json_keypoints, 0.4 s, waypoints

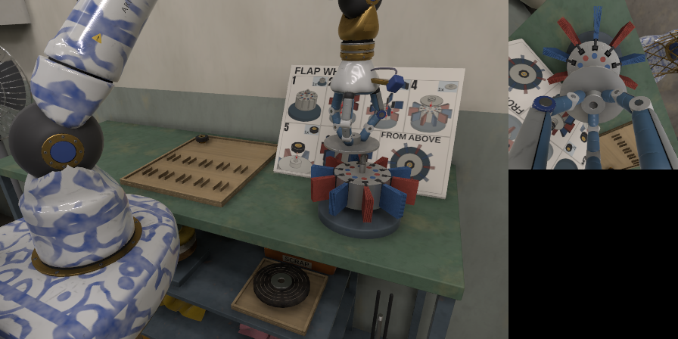R 457 -317 172, 0 -2 -100, -47 88 -2, 29, tips 0 -22 146, 19 11 146, -20 12 146. Base. Camera -208 -443 411, 80 42 -43, 45 -89 -5
{"arm": {"points": [456.4, -315.1, 291.5, 468.3, -338.8, 172.0, 445.5, -295.5, 171.1], "thumb": [0.0, -22.0, 146.3], "index": [19.4, 10.8, 146.0], "middle": [-20.1, 11.6, 146.3]}, "base": [0.0, 0.0, 0.000]}

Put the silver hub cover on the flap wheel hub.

{"arm": {"points": [447.9, -328.3, 289.0, 456.4, -345.5, 169.4, 440.5, -315.4, 168.8], "thumb": [0.0, -5.8, 138.8], "index": [-0.6, 0.9, 136.1], "middle": [0.0, -1.4, 135.3]}, "base": [0.1, 0.0, 0.000]}
